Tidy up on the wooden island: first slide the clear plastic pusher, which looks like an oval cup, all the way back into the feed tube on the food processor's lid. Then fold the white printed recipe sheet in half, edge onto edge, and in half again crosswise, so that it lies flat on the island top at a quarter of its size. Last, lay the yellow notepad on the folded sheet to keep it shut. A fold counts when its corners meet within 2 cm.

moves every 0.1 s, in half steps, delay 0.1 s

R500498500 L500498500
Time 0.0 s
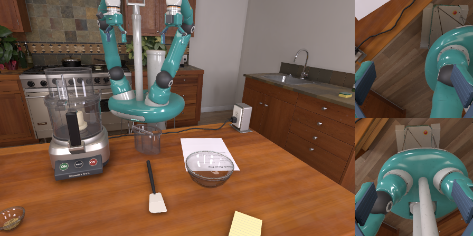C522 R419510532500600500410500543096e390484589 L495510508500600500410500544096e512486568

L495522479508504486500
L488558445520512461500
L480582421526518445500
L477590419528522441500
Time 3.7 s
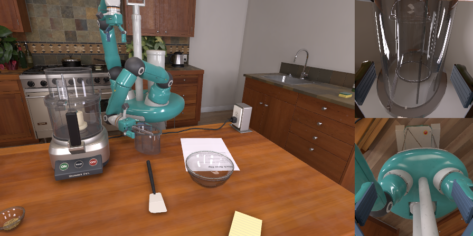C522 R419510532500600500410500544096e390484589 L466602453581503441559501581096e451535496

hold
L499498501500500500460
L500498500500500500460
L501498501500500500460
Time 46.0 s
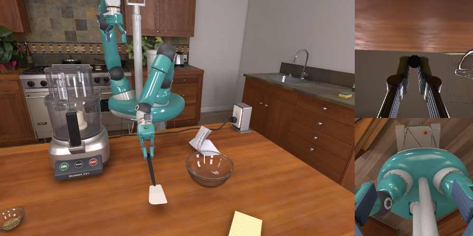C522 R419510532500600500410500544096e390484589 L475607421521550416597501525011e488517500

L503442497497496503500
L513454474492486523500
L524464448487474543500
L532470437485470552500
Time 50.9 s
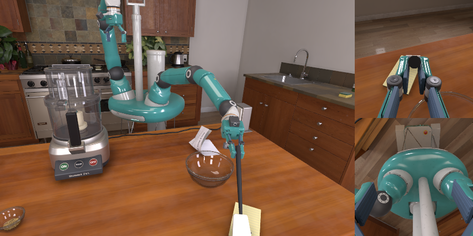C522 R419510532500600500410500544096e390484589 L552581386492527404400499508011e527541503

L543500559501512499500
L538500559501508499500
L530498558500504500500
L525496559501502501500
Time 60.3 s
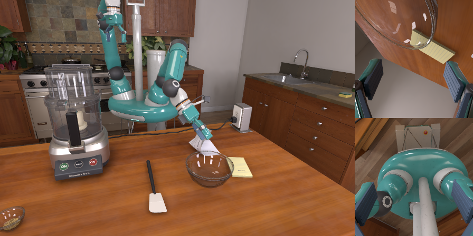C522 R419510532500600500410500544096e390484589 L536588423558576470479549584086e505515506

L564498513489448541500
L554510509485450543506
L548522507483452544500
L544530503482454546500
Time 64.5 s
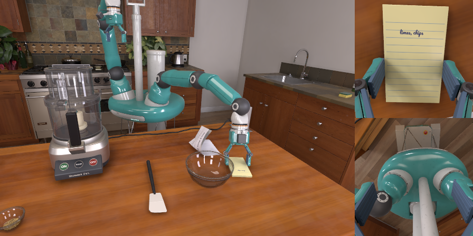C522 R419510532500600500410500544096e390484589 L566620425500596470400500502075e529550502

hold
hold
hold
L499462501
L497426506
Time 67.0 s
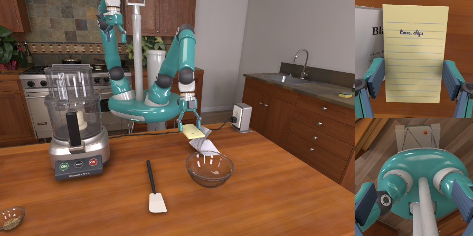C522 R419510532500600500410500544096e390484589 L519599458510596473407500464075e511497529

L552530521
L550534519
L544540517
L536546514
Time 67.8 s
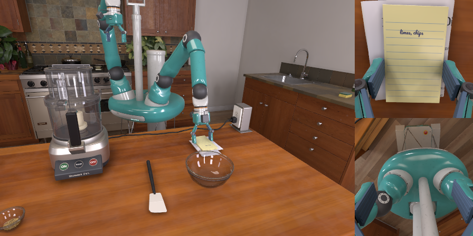C522 R419510532500600500410500544096e390484589 L535617464510596473406500465075e519505524

L503514503
hold
hold
hold
L500498500500500500500
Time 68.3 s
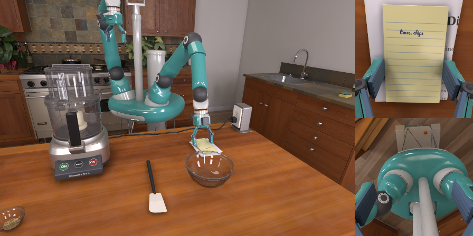C522 R419510532500600500410500544096e390484589 L535619464510596472407499464075e520506523

hold
hold
hold
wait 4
L500498500500500500517
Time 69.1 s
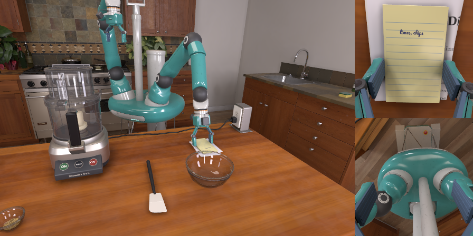C522 R419510532500600500410500544096e390484589 L535619464510596472407499464075e520506523

hold
hold
hold
hold
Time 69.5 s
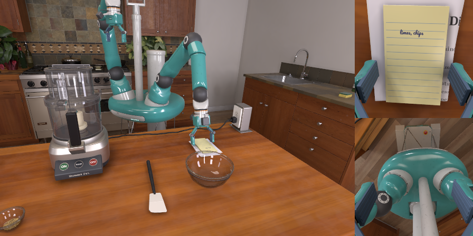C522 R419510532500600500410500544096e390484589 L535619464510596472407499464092e520506523

hold
L501492501
L501474501501500499500
L501454501
L500436503
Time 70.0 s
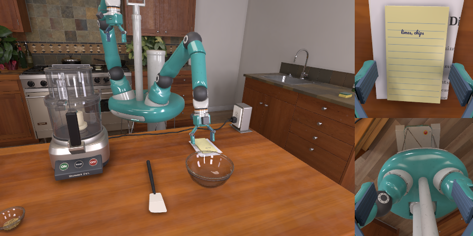C522 R419510532500600500410500544096e390484589 L535615464510596473407500464092e519503526

L499424504
L499414504
L499408504
L499406504
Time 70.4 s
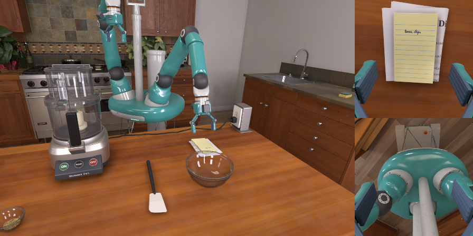C522 R419510532500600500410500544096e390484589 L535598465510596473407500464092e514495536

L499416504
L500450503
hold
hold
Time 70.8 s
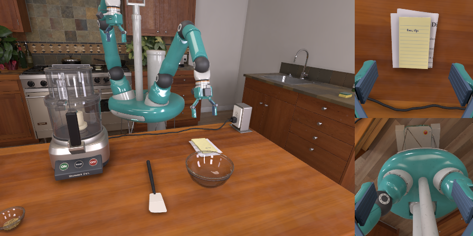C522 R419510532500600500410500544096e390484589 L534584466510596473407500464092e512492541

hold
hold
L500502503
L500530500
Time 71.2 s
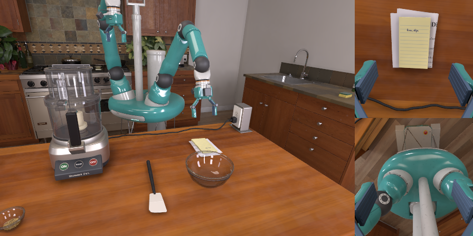C522 R419510532500600500410500544096e390484589 L534584466510596473407500464092e512492541

L500560497
L500574497
L500574500
L499574501
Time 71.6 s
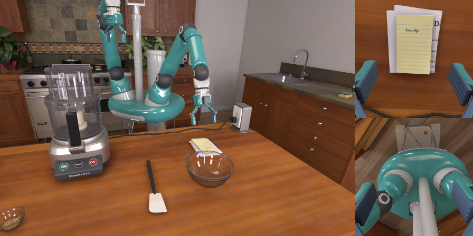C522 R419510532500600500410500544096e390484589 L534598465510596473407500464092e515497534

L500572500
L500562500
L500550500
L500536500
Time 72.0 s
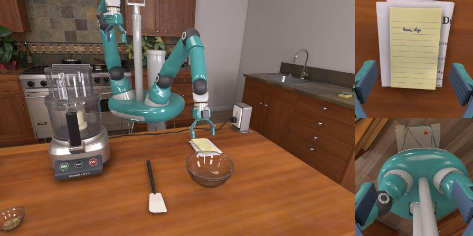C522 R419510532500600500410500544096e390484589 L534613465510596473407500464092e519503526

L499526501
L501512501
L501502501
hold
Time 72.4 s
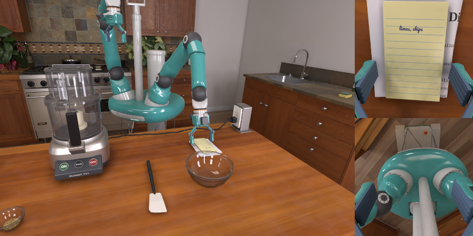C522 R419510532500600500410500544096e390484589 L534618465510596473407500464092e519505524

L500496500500500500477
hold
L500498500
hold
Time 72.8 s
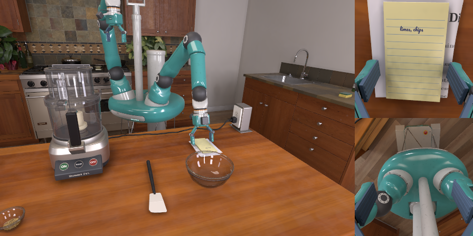C522 R419510532500600500410500544096e390484589 L534618465510596473407500464077e519505524

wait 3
L500498500500500500493
hold
hold
L501498501500500500504
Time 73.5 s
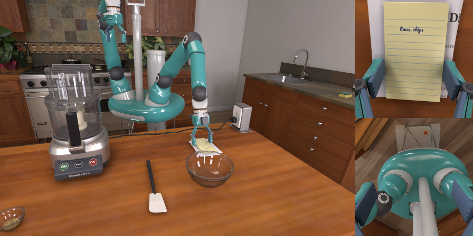C522 R419510532500600500410500544096e390484589 L534618465510596473407500464075e519505524

hold
hold
hold
L500494500
L501490499
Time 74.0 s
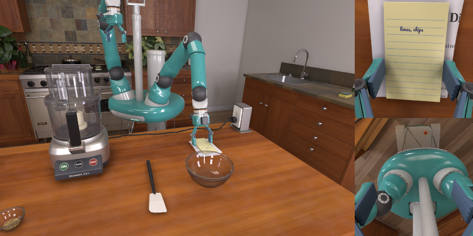C522 R419510532500600500410500544096e390484589 L534618465510596473407500464075e519505524

L500490497499502499500
L500490497499504499500
L498494496500508500500
L498496496500510500500
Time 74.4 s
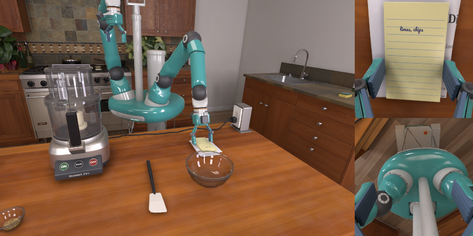C522 R419510532500600500410500544096e390484589 L534617464510596472405500467075e519505524

L497498494500510500500
L497500494500510500500
L497500497500508500500
hold
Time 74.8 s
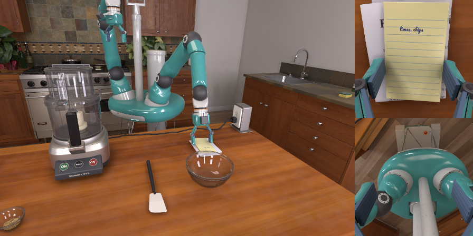C522 R419510532500600500410500544096e390484589 L533617463508596472403500474075e519505524

hold
L500502503
L500506503501498501500
L501508501
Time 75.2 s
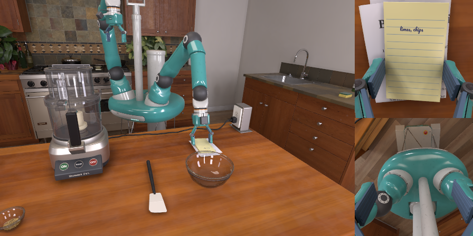C522 R419510532500600500410500544096e390484589 L533618463508596472403500474075e520506523

L501508501
L500506500500502500500
L500504500500504500500
L500504497500508500500
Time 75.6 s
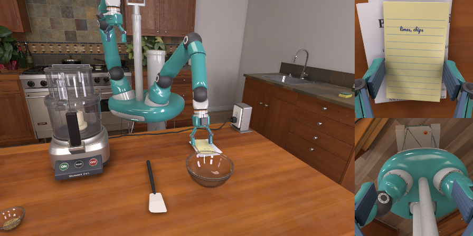C522 R419510532500600500410500544096e390484589 L533619463507596471403500475075e520506523

L498504496500510500500
L496504496501510499500
L496504496500508500500
L496504496500508500500
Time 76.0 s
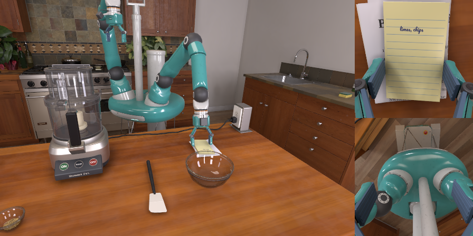C522 R419510532500600500410500544096e390484589 L533619462506595471402500481075e520506523

L497504497501506501500
hold
hold
hold
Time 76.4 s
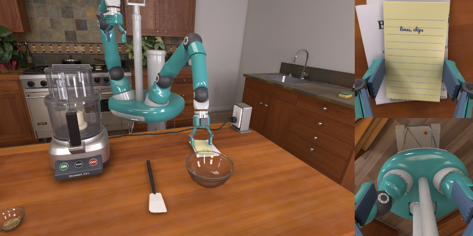C522 R419510532500600500410500544096e390484589 L533619462505596471401500483075e520507523

L499506499500502500490
L499510499
L497514500
R501498499 L497516500
L496516499501502501500
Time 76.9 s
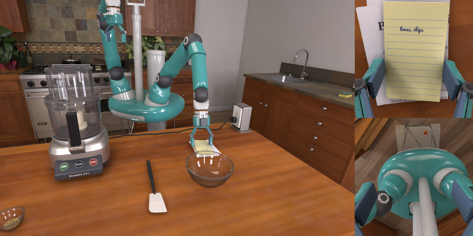C522 R419510533500600500410500544096e390484589 L533619462505595471401501484075e520507522

L494516497501506501500
L493516496501510501500
L491516495501512501500
L488516495500512503500
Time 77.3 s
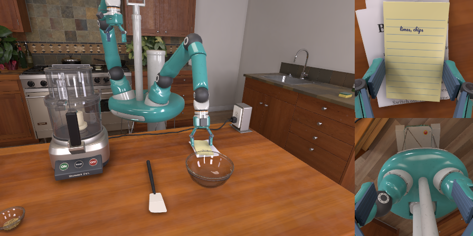C522 R419510533500600500410500544096e390484589 L533619461504595470400501490075e520507522

L488516495502512504500
hold
L493516499501504501500
L493516499
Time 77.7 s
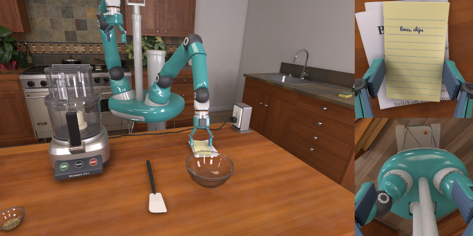C522 R419510533500600500410500544096e390484589 L532619460503595470400501495075e520508522

hold
L494514500
L497500500
L500488503501498501500
L502482510500492500500
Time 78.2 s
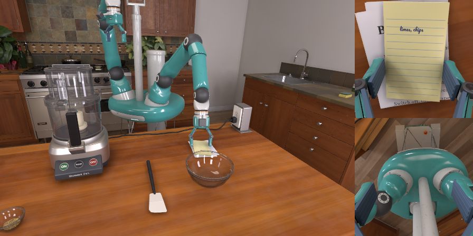C522 R419510532500600500410500544096e390484589 L532619460502596471400501496075e520507522

L504482520499488499500
L502490527500484500500
L502496527501482501500
L502500524501484501500
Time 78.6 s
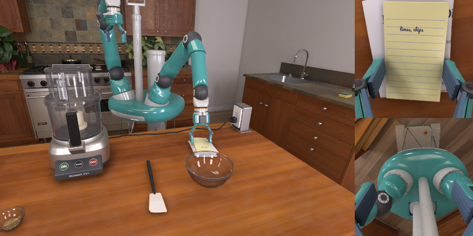C522 R419510532500600500410500543096e390484589 L532616465505596471401500485075e519504526

L502504518499488501500
L500508511
L500510506500498500500
hold
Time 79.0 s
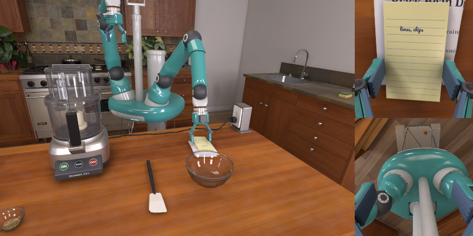C522 R419510532500600500410500544096e390484589 L532618468506596471402500478075e520504526

hold
hold
L500498500500500500513
hold
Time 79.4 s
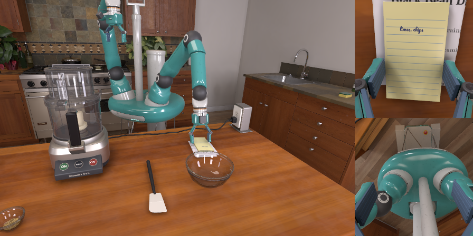C522 R419510532500600500410500544096e390484589 L532618468506596471402500478075e520504526

hold
hold
L501498501
hold
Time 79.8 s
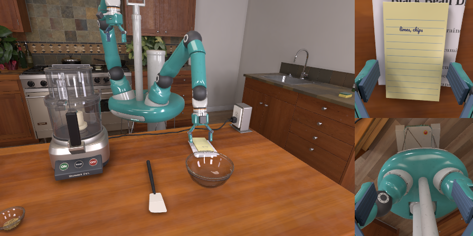C522 R419510532500600500410500544096e390484589 L532618468506596471402500478088e520504526

L501494501
L500474500
L501456496500500500497
L504458481504500501500
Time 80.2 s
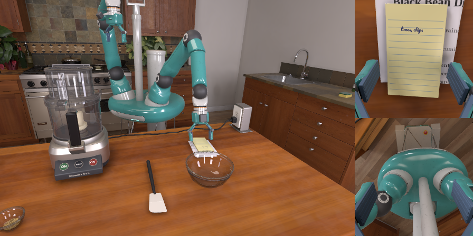C522 R419510532500600500410500544096e390484589 L533614468506596471403500478088e519502528

L507474463507500501491
L511492442511500502500
L513502430513500504493
L514506426513500504500
